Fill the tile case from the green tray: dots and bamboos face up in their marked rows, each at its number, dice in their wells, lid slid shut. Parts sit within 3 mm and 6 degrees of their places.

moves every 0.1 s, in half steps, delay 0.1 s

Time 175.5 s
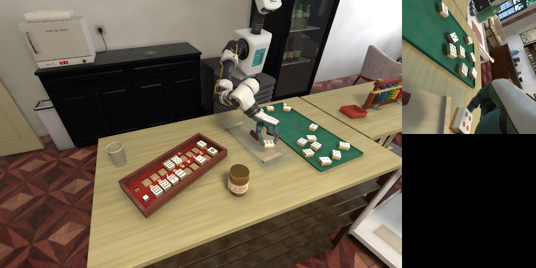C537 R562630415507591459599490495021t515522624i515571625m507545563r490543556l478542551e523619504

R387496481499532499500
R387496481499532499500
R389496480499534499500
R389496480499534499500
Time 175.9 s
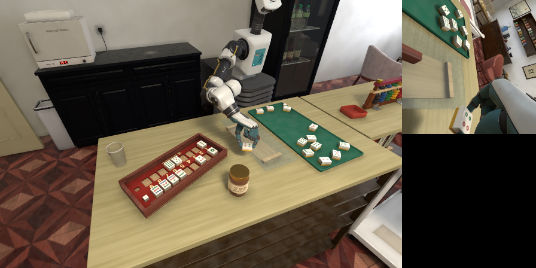C537 R542630411500590457597489476021t515522624i515571625m507545563r490543556l478542551e511617508

R387496481500532500500
R387496481500532500500
R390494481499532499500
R389496480499532499500
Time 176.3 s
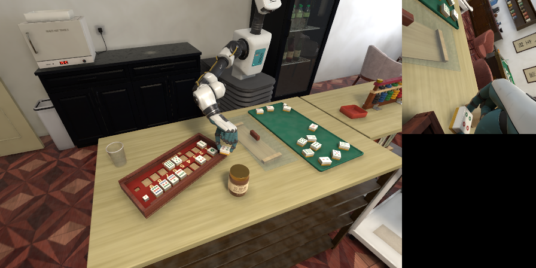C537 R516630405490591459587488453021t515522624i515571625m507545563r490543556l478542551e499610511

R387496481499532499500
R396508484499532499500
R410524486497530500500
R439540490499524501500
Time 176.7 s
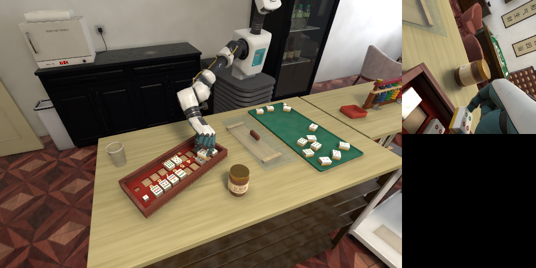C537 R497631402484591461577486437021t515522624i515571625m507545563r490543556l478542551e497607511

R467546494499516501500
R492536500500508500500
R499518504
hold
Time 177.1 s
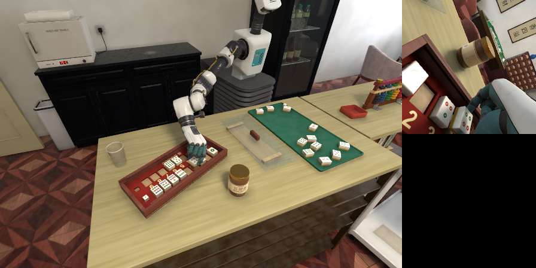C537 R490640400480591463570487430021t515522624i515571625m507545563r490543556l478542551e498608511

hold
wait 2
R503494506
hold
hold
